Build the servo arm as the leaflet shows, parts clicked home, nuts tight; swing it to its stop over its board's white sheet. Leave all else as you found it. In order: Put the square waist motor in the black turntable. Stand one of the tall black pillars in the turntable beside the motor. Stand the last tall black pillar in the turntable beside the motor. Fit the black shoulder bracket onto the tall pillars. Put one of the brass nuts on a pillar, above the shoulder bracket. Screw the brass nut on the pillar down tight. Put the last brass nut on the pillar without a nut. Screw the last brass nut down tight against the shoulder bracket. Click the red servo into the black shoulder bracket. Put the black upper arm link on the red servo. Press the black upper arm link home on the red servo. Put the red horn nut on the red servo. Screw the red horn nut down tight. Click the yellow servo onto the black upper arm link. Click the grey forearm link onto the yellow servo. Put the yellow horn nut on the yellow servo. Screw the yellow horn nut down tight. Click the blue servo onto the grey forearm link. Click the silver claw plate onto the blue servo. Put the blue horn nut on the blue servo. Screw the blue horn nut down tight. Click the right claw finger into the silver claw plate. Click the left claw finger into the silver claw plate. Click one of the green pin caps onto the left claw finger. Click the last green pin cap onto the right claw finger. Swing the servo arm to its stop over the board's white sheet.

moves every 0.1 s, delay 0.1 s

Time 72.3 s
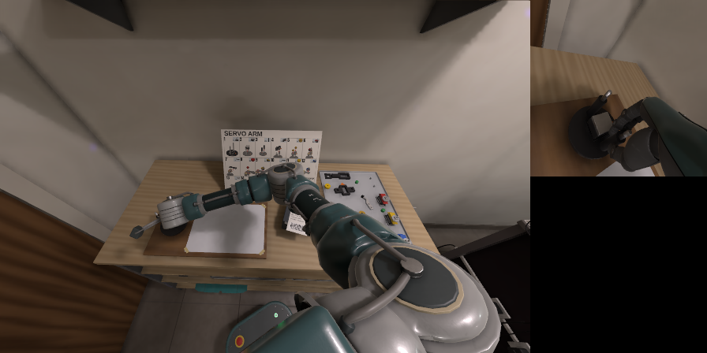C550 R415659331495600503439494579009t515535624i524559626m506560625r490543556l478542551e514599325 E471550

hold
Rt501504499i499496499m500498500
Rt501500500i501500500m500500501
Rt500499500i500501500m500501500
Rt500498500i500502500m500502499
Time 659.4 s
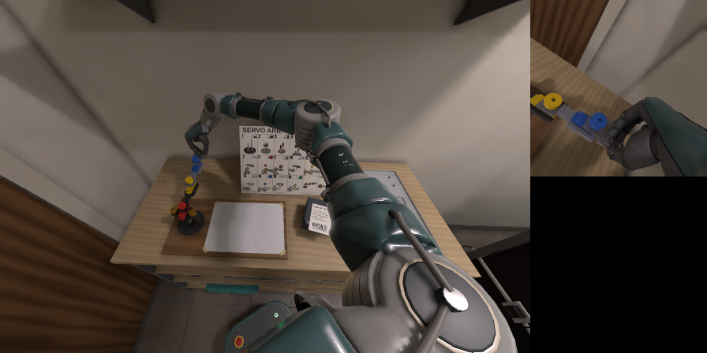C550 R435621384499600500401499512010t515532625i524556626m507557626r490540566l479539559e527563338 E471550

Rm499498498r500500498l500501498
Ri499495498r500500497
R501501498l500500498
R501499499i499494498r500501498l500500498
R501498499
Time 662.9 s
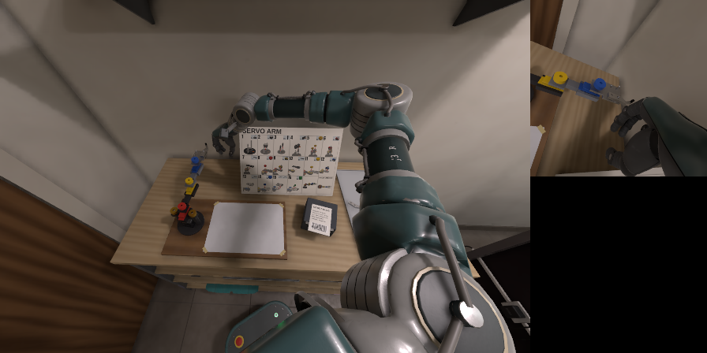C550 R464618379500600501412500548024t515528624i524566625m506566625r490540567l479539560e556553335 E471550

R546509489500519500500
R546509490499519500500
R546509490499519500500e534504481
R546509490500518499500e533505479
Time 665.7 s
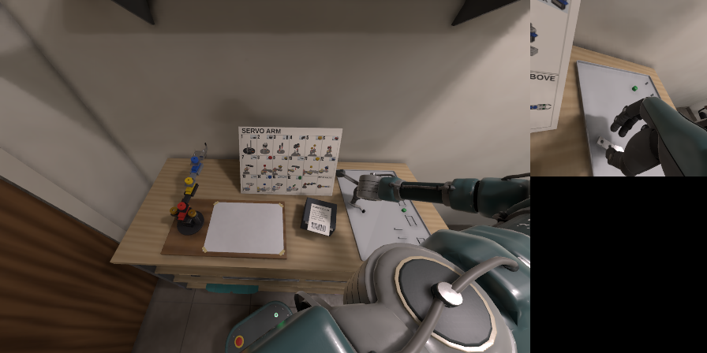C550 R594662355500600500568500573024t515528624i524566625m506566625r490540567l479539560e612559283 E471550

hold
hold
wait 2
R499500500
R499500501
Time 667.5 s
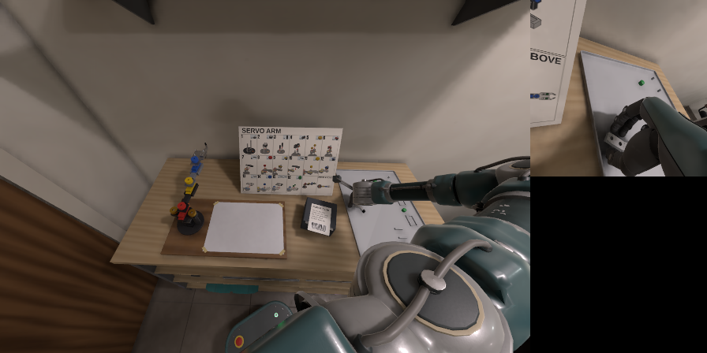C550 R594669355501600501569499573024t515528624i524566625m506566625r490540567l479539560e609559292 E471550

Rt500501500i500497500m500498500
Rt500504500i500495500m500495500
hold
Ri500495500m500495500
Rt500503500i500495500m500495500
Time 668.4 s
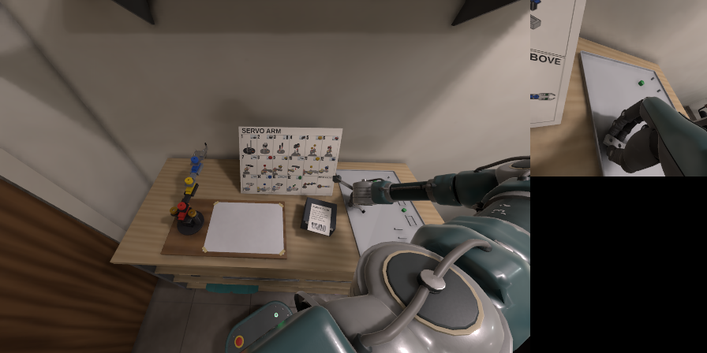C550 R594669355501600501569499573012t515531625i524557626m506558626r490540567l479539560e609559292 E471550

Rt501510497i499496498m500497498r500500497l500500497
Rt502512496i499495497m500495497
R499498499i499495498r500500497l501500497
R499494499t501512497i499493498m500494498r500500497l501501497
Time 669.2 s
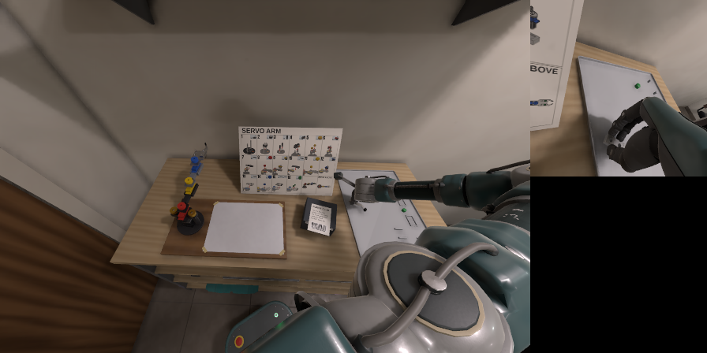C550 R594664355501600501569499573010t515533624i524557626m507558626r490540560l479540555e610558288 E471550

Rr500501497l500501498
hold
R499497499
R493486500500498500500r499501499l500501499
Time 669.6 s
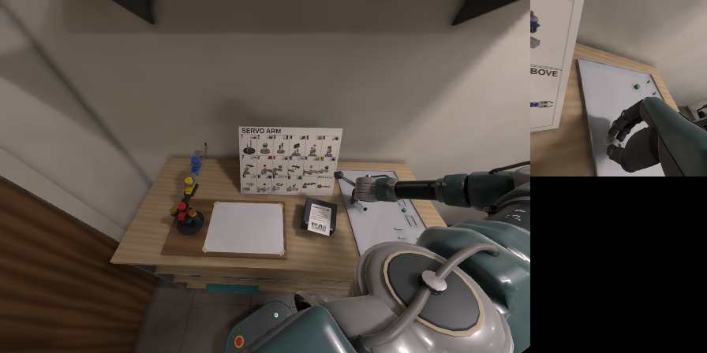C550 R594664355501600501569499573010t515533624i524557626m507558626r491541557l479541552e610558288 E471550

R486474502500495500500
R475468504500490500500
R465467505500487500500i499494498m499494497r500501499
R459470507500485500500
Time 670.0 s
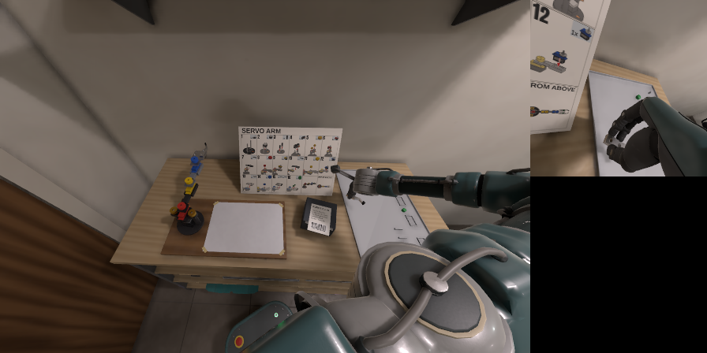C550 R586653357501600500561499580010t515533624i524557626m507558626r490542557l478542552e612556284 E471550

R455473509500483500500
R453475509500482500500
R452477508500482500500
R452480508500482500500
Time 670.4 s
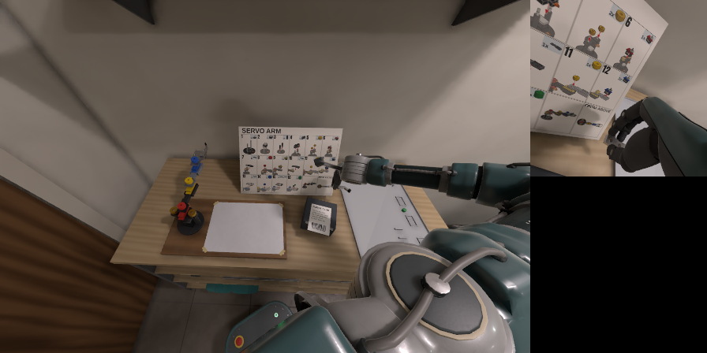C550 R567641360501600500539499592010t515533624i524557626m506557625r490542556l478542551e612556285 E471550

R452481508500482500500
R452482508500482500500
R451483508500482500500
R451484508500482501500
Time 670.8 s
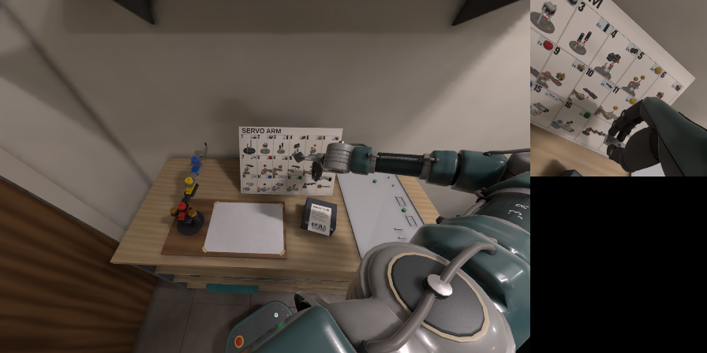C550 R546633364502600500512500599010t515533624i524557626m506557625r490542556l478542551e608558293 E471550

R452484507500483501500
R452485507501483500500
R452485508501482500500
R452486508500482500500
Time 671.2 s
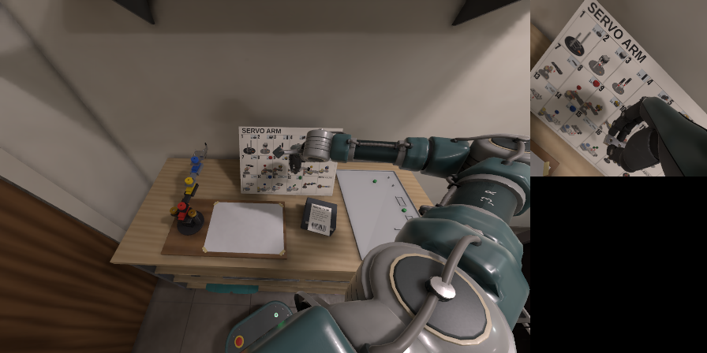C550 R522626369502600501482499598010t515533624i524557626m506557625r490542556l478542551e599561307 E471550

R452487507500482500500e478499526
R452487507500482500500e477496525
R453487508501482501500
R453489507500482501500
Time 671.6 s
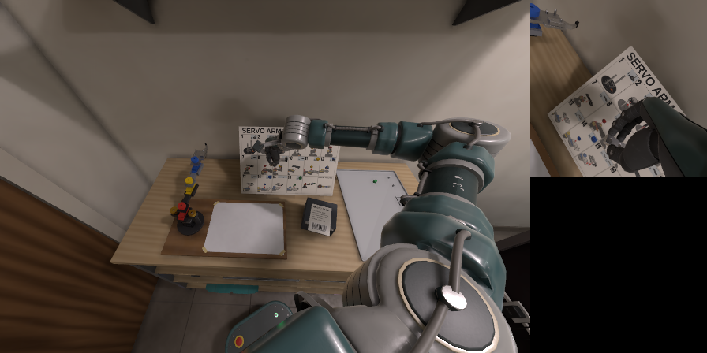C550 R501621372501600501456500590010t515533624i524557626m506557625r490542556l478542551e588560319 E471550

R452489507500482500500
R452489507501482500500
R452490507501482500500
R453490507500483500500e464495520
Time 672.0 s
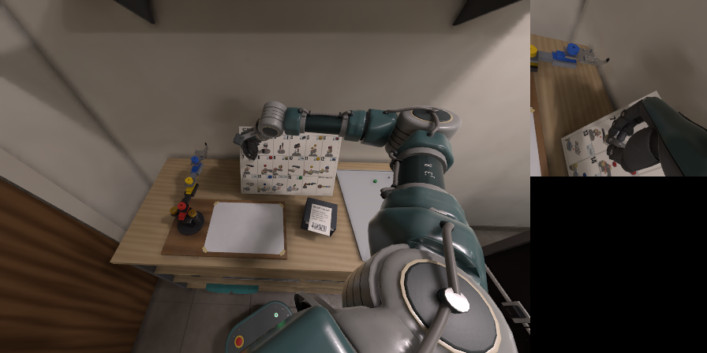C550 R483617375502600501435500576010t515533624i524557626m506557625r490542556l478542551e577560326 E471550

R453490508500483501500
R453491508501482501500
R453493507501482500500
R452494507500482500500
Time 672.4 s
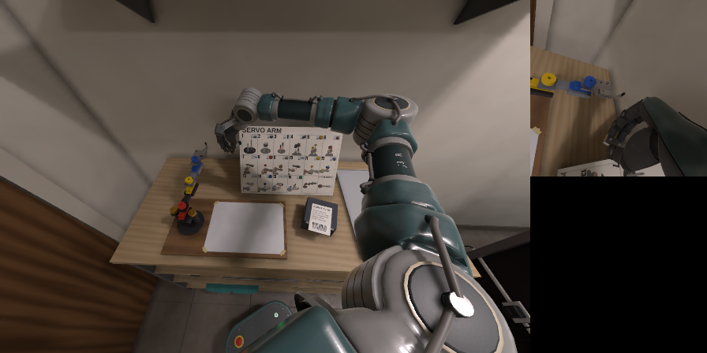C550 R462612379501600501417500556010t515533624i524557626m506557625r490542556l478542551e561558334 E471550

R452495507500482500500
R453496507501482501500
R454497506501483501500
R459501506501485500500
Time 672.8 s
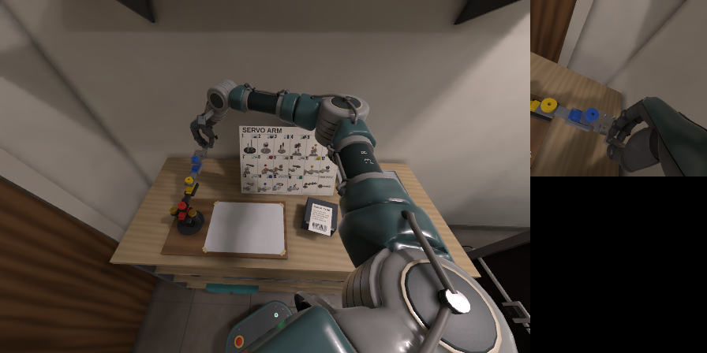C550 R442611383500600501405500531010t515533624i524557626m506557625r490542556l478542551e540560338 E471550

R464505505501487500500
R476511502501491500500
R487515500501494500500e478507496
R495510500
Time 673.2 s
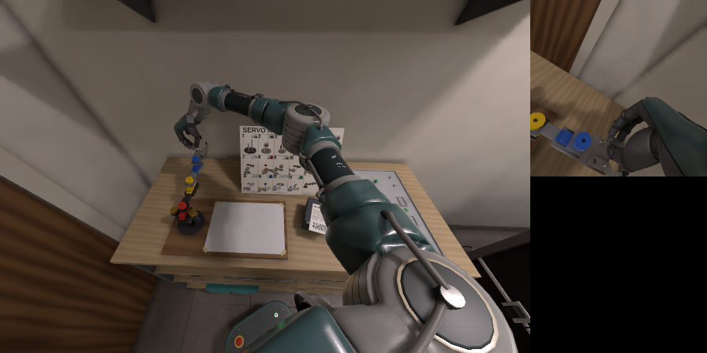C550 R429614385501600501401501515010t515533624i524557626m506557625r490542556l478542551e521564337 E471550

hold
hold
hold
hold
R500499498t502513496m500495498r500501499l500500499
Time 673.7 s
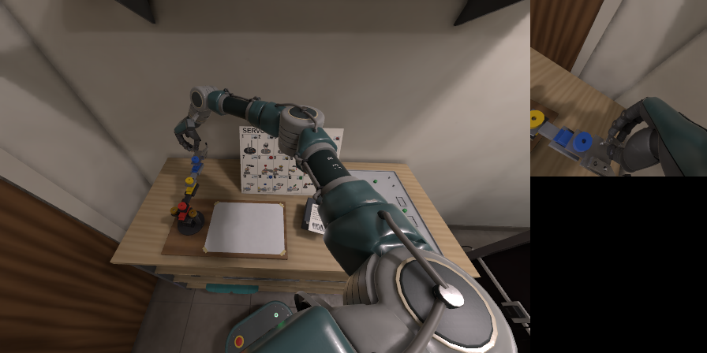C550 R427617385500600501401500513010t515533624i524557626m506557625r490542556l478542551e518565337 E471550

hold
hold
R500500497
R500502497
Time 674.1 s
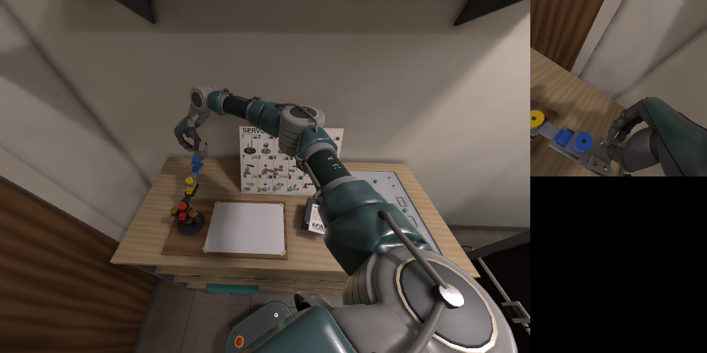C550 R428617385500600501401500513010t516533624i525557626m506557626r490543555l478542551e518565337 E471550

R500503497
R500503498
R500503498
R500503498
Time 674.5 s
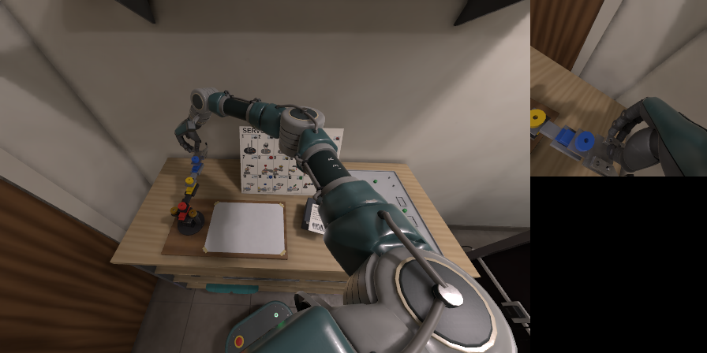C550 R428619385500600501401500513010t516533624i525557626m506557626r490543555l478542550e519566337 E471550

hold
hold
hold
R500502498
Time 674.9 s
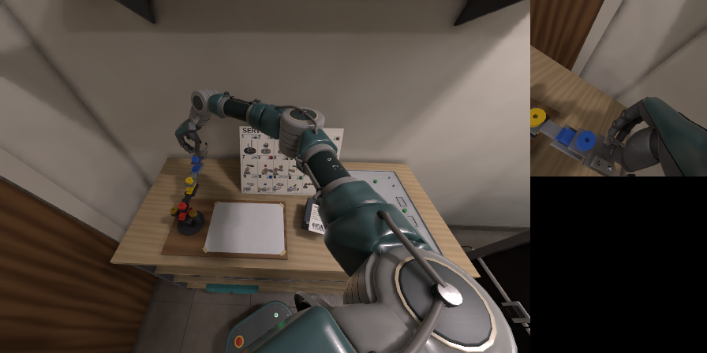C550 R428619385500600502401500513010t516533624i525557626m506557626r490543555l478542550e519567337 E471550

R500504498
R500506498
R500506498
hold
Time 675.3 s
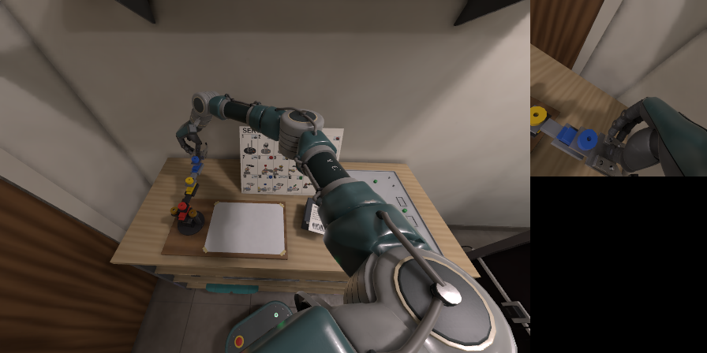C550 R428621385500600501401500513010t516533624i525557626m506557626r490543555l478542550e519568336 E471550

hold
hold
Rt501507498i499497499m500497499
Rt501500500i500499500m500499500
Rt500499500i500501500m500501500
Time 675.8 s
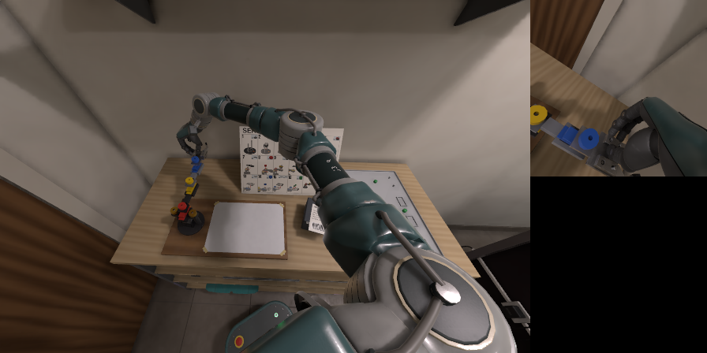C550 R428622385500600501401500513010t516532624i524557626m507558626r490543555l478542550e519568336 E471550

Rt500498500i500502500m500502500
Rt500498500i500503500m500503500
Rt500498500i500503500m500503500
Rt500498500i500505500m500505500r500499502l500499501
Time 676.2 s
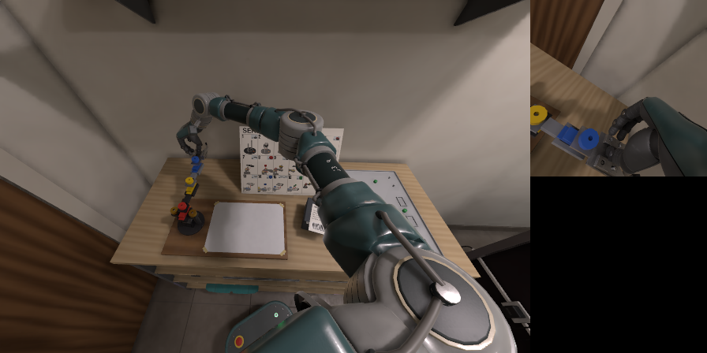C550 R428622385500600501401500513015t516530625i525560626m507560626r490543555l478542550e519568336 E471550

Rt499500500r500498504l500499503
Rr500498507l501498506
Ri499501500
R499496498l501499503
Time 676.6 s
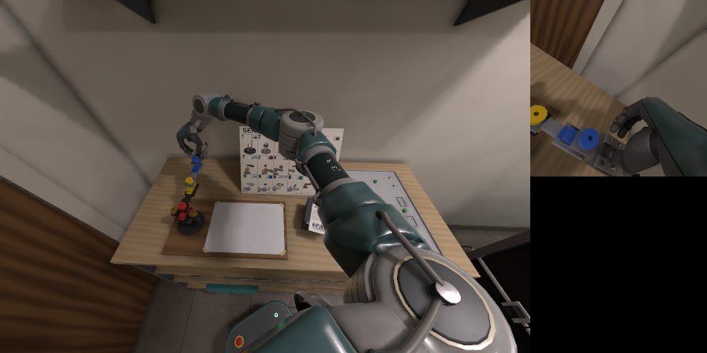C550 R428622385500600501401500513020t515529625i525564626m507564626r490541561l478540555e519568336 E471550

R500489498r500500502l500500502
R501484497500500498500m500499500r500500502l500500502
R504483495499500494500r500500502
R505486494498499492500r500500502l500500502
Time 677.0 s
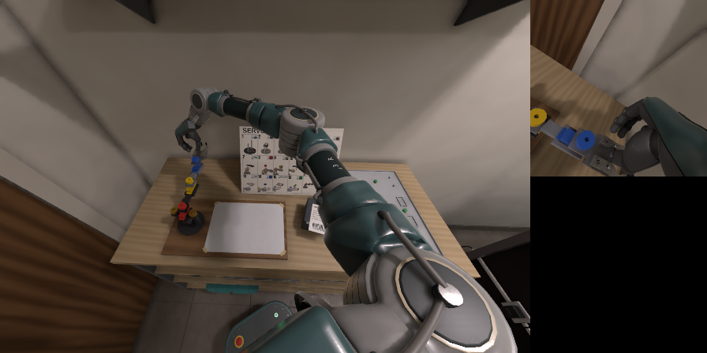C550 R428617384503600501401503513020t515529625i524564626m507564626r490541564l478539558e519566337 E471550

R505490494498499490500
R505494494498499490500
R505497494498499491500
R504498495499500494500
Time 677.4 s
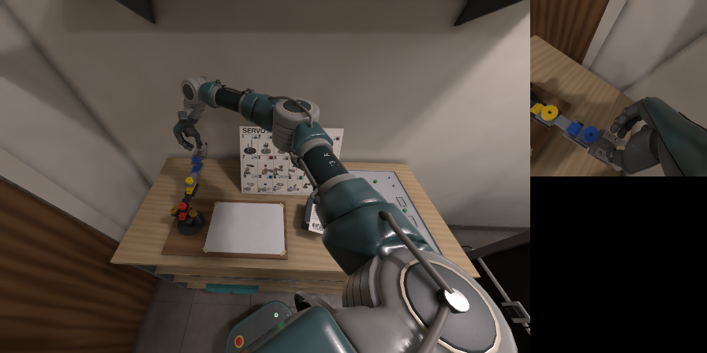C550 R431614382516599498402517512020t515529625i524564626m507564626r490541565l478539559e515561336 E471550

Rl501500500
hold
hold
hold
hold
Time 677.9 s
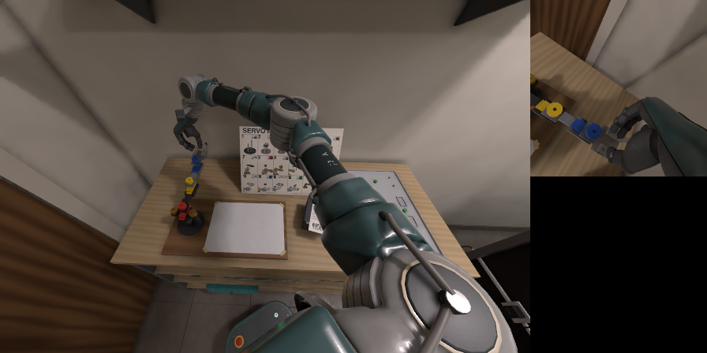C550 R432613382520598497403520512020t515529625i524564626m507564626r490541565l479539559e513560336 E471550

hold
R500500497
hold
R500500498
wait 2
R500503498
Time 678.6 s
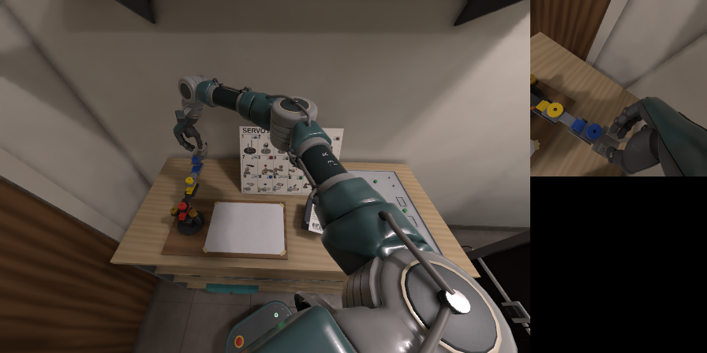C550 R432613382520598497403520512020t515529625i524564626m507564626r490541565l479539559e513560336 E471550

R500506498
R499507498500499499500
R499506498
R499506498
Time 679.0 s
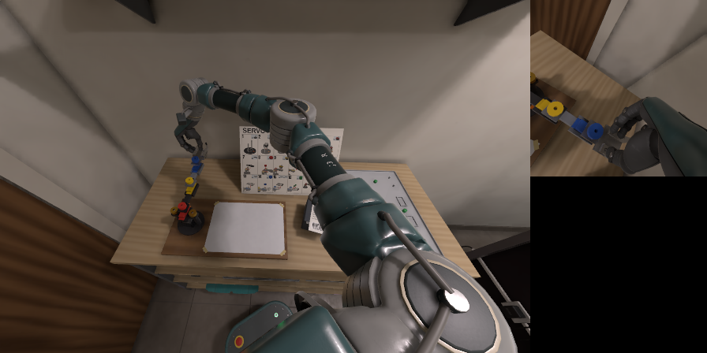C550 R432616382521598497403521511020t515529625i524564626m507564626r490541565l479539559e512561336 E471550

R500506498
R500506498
R500505498
R500505498
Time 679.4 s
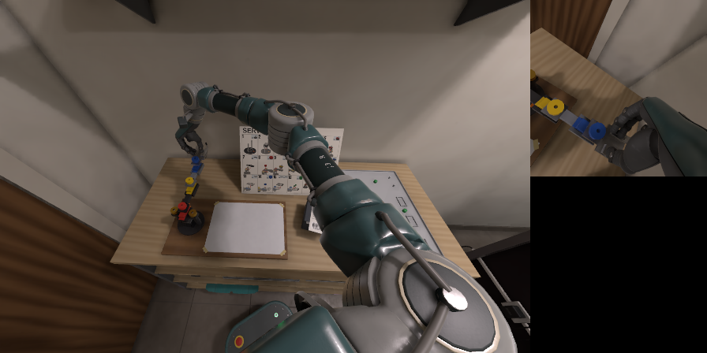C550 R432619382521598497403521511020t515529625i524564626m507564626r490541565l479539559e512563335 E471550

R500507498
R501508499500500500500i501501500
R501510499i501502500m500501500
R502512499m500502500
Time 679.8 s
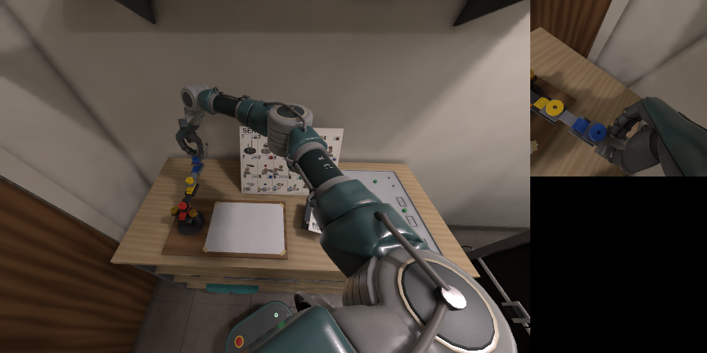C550 R431620382520598498403520511018t515529625i523561625m507563625r490541565l479539559e512564336 E471550

R502513498i501505501
R503514498
R503516498i501508503m500505502
Ri502509503e498503499
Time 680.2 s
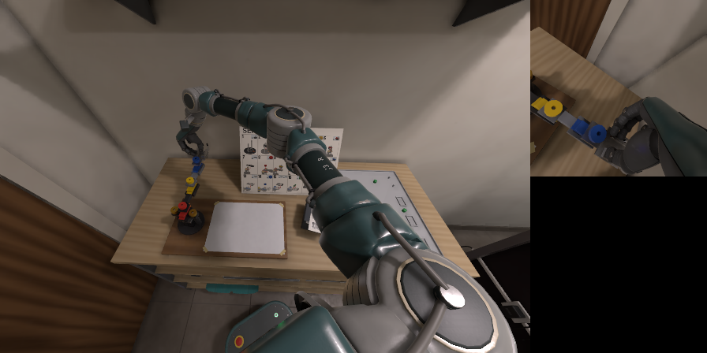C550 R431621383519598498402519511016t515529625i523559623m506561624r490541565l479539559e511565336 E471550

R503511498i501506502m500509504
R503505498m500511506
R503500498i499498500m500512506
R503497498i499497499m501513506
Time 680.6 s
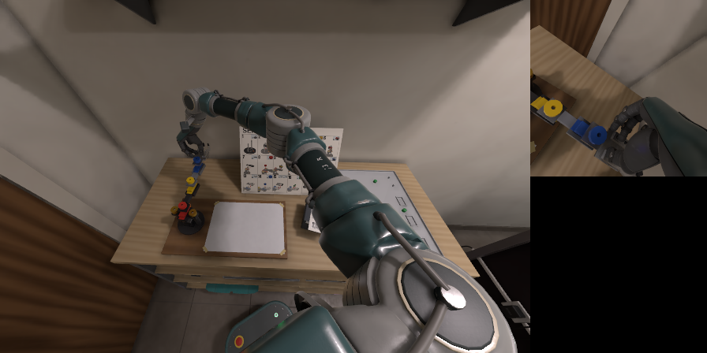C550 R431622383519598498403520511019t515529625i525568626m506558621r490541565l479539559e511564336 E471550

R502495498i499497499m501514506
R501493498i500497499m501513505
R500493498
R499495498m500508503
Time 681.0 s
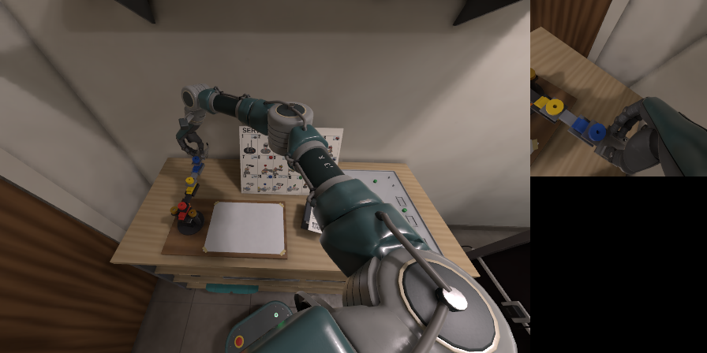C550 R432619382520598498403520511021t515529625i524565625m506566626r490541565l479539559e512563336 E471550

Rm500503501
Rm500497499
Rm500492497
Rm500492497
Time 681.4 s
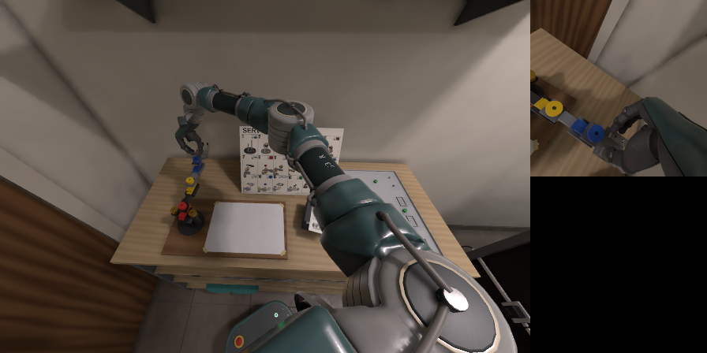C550 R432618382520598497403521511024t515529625i524563625m507572628r490541565l479539559e512562335 E471550

hold
R500499499500500502500t500498500i500503500m500500499
R499499500501501506500
R498500501501501508500
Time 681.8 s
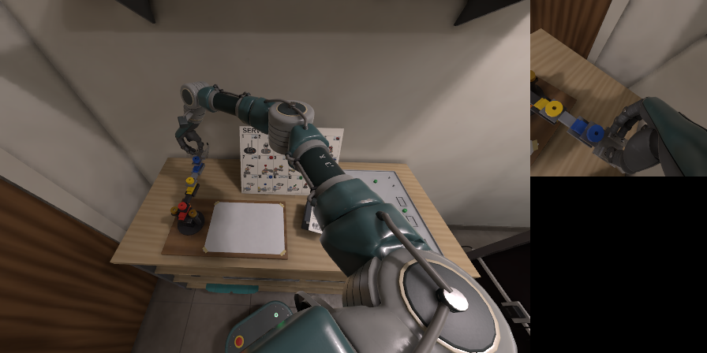C550 R432618382519598497403520511020t515529625i524564625m507565625r490541565l479539559e513562336 E471550

R498500502501501509500
R497499502502501509500
R497499502502501509500
R498502501501501507500
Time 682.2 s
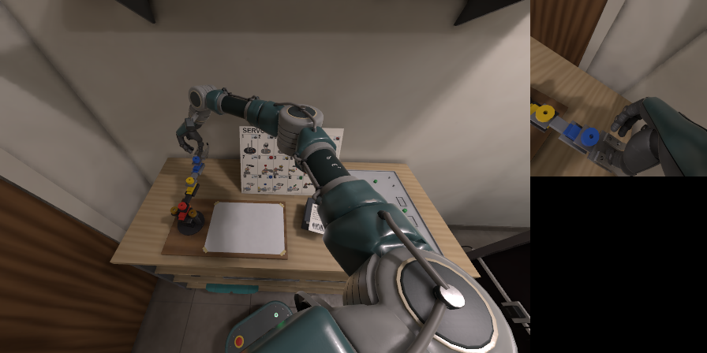C550 R430618384506600499401507513024t515528625i524566625m507566625r490541565l479539559e518565337 E471550

R499506500500501504500
R499509498
R500509498
R500506498
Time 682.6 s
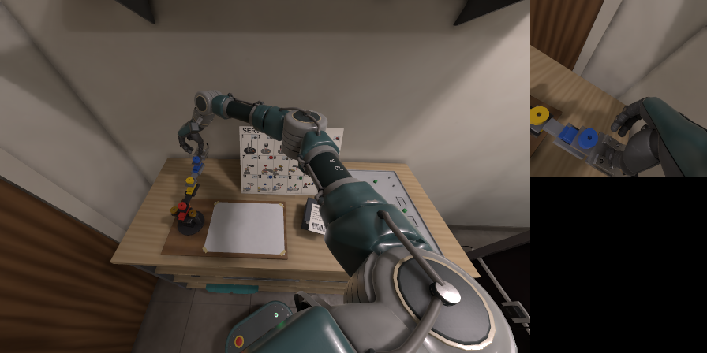C550 R429621384500600500401500514024t515528625i524566625m507566625r490541565l479539559e520568337 E471550

hold
Rt500498500
Rt500497500
hold
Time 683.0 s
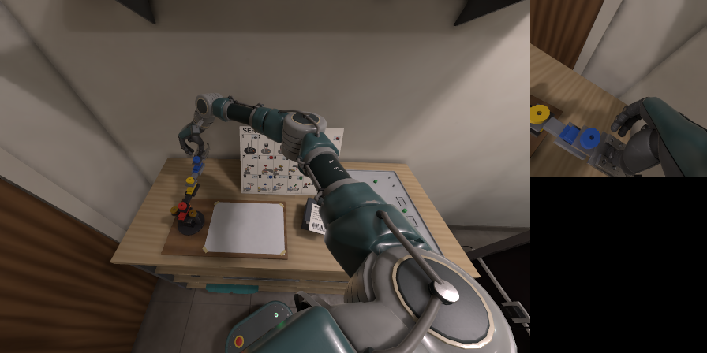C550 R429622384500600500401500514023t515529624i524566625m507566625r490541565l479539559e520569337 E471550

hold
Rt500500501i500498500m500497500
Rt500503500i500496500m500495500
Ri500496500
R500500498t500504500i500496500m500495500
Ri500496500m500495500
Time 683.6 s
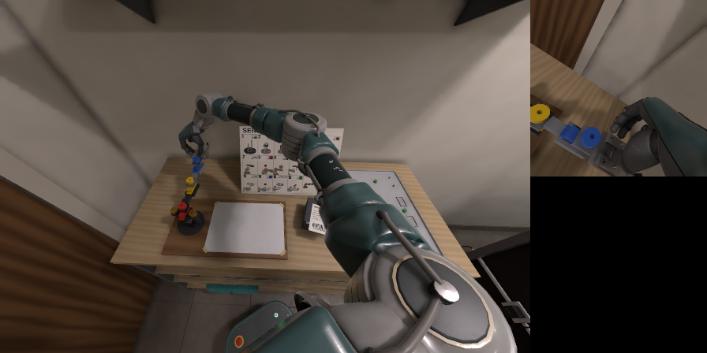C550 R430622384500600500401500514017t515531624i524563625m507562625r490541565l479539559e521569337 E471550

Rt500503500i500496500m500495500
Rt500504500i500495500m499500500
Rt500501500i499500500m500498499
Rt501508498i499497499m499495498l500500499
Rt502515495i498493497m500491496r500500497l500500497
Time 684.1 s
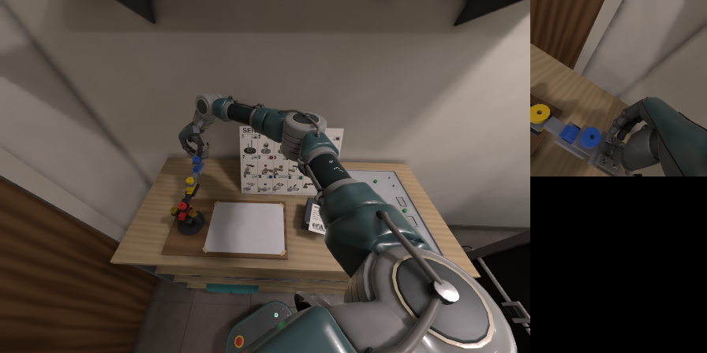C550 R429622384500600500401500514012t515533625i524560626m506560626r490541565l479539559e521569337 E471550

Rt502520492i498490496m499489495
R500498498t502519493r500500497
R500496498t502519493m499489495r500500497l501501498
R500494499l501501498
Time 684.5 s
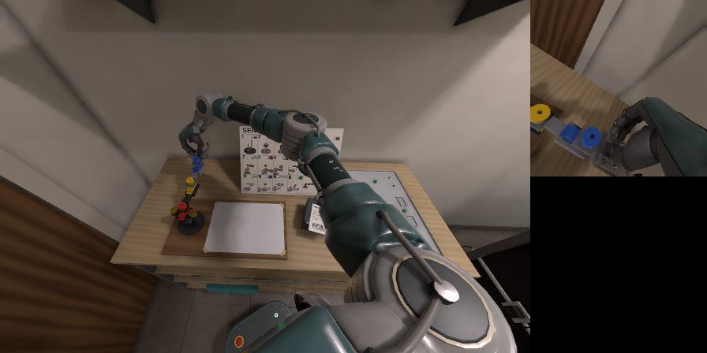C550 R430622384500600500401500514009t515535624i523559625m506559625r490541562l479539556e521569336 E471550

R499494499i499491497r500500497l501501498
R499495499r500500497l500500498
hold
Rt501519493r500501497l500500498
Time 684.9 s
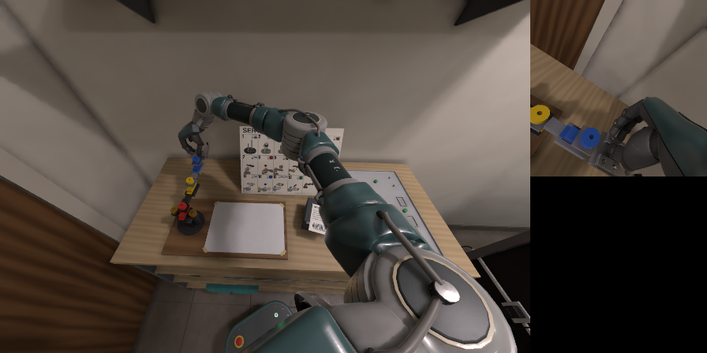C550 R429621384500600499401500514009t515535624i523559625m506559625r490541559l479540554e521569336 E471550

R500496499
Rt501514495i499493498m499492497
Rt500501500i500501500m500501500r500499501l500500501
Rt500487504i501508502m501510503r500498503l500499502
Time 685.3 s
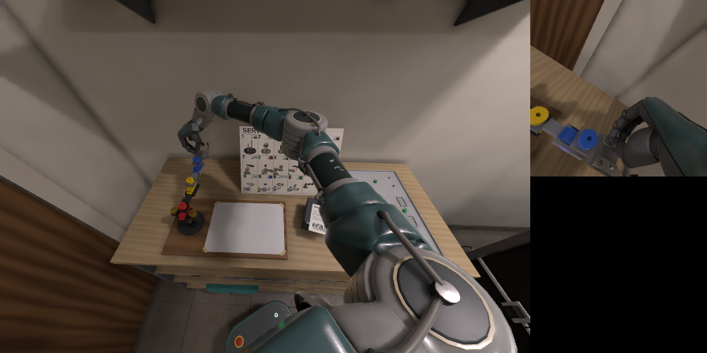C550 R429620384499600500401499514000t515545621i523554624m506553623r490541557l479540552e521568337 E471550

Rt500483503i501512501m501514502r500499506l500499505
Rr500500504
Rm500505500r500499503l500499503
Rr500500502l500500502
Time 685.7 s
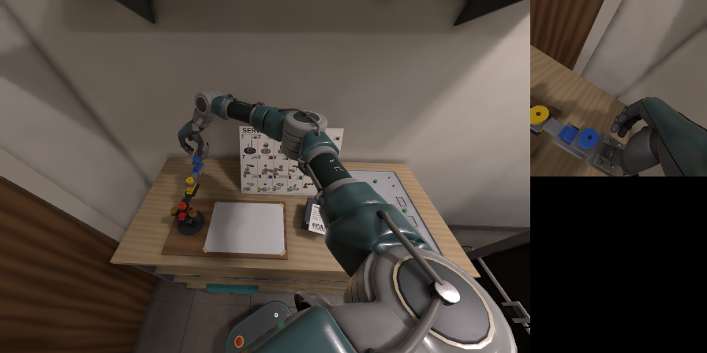C550 R429621384500600500401500514022t515529624i524565625m507566625r491540562l479539557e521568337 E471550

hold
R500498498r500500502l501500502
R500493498
R500486498r499500502l500500501
R500482498e499488501
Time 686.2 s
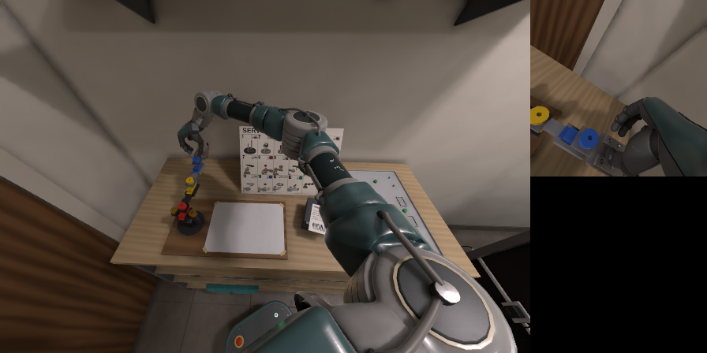C550 R429620384500600500401500514024t515527624i524566625m507566625r491539565l479539559e521568337 E471550

R500481498e498488501
R500487499
hold
hold
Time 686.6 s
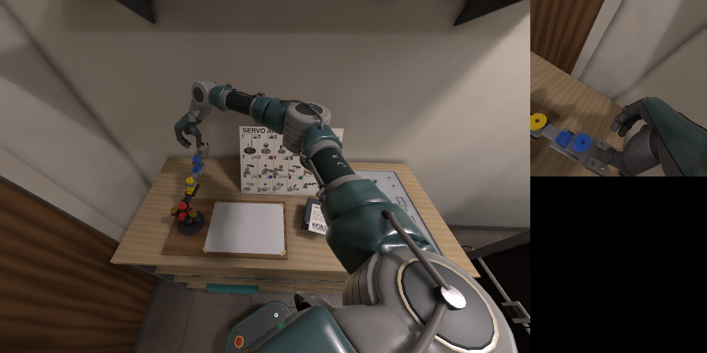C550 R429613384500600500401500514024t515527624i524566625m507566625r490540566l478539559e521564337 E471550

hold
Rt500499500i500502501
Rt500491502i499512503m499492494
Rt499477502i497526502m498481478
Rt500467500i494531499m499479462
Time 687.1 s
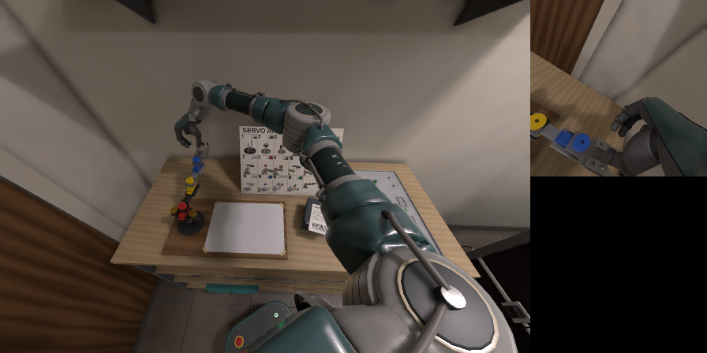C550 R429613384500600500401500514027t515526625i524570626m506565624r490540566l478539559e521564337 E471550

Rt500469497i495527496m502485461
Ri494516496m502497473
Rm500499488
Rm500500494
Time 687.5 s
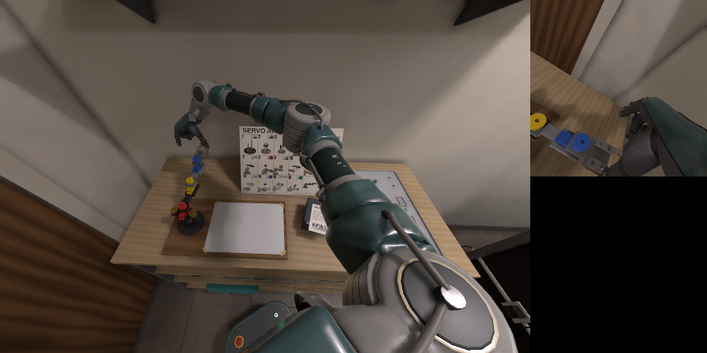C550 R429613384500600500401500514068t515491624i518604624m506543581r490540566l478539559e521564337 E471550

hold
hold
Rm500500499
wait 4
R513498492500504500500t500508501i500490502
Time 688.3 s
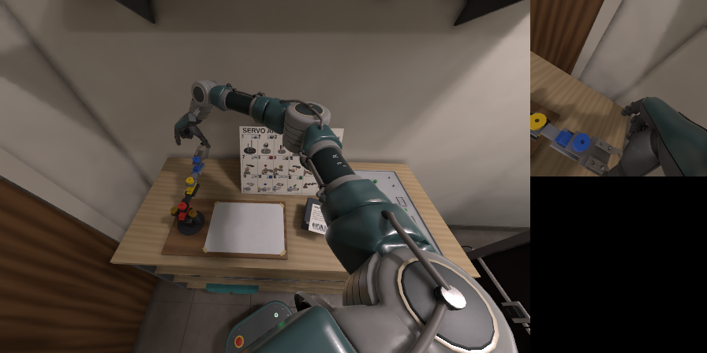C550 R429613384500600500401500514072t515488623i515606623m506543575r490540566l478539559e521564337 E471550

R528497486500510500500t500514501i500485502
R541498482500514500500t500516501i500483501
R546502480500516500500t500513500i500487500
R548505481500517500500t500513500i500488500
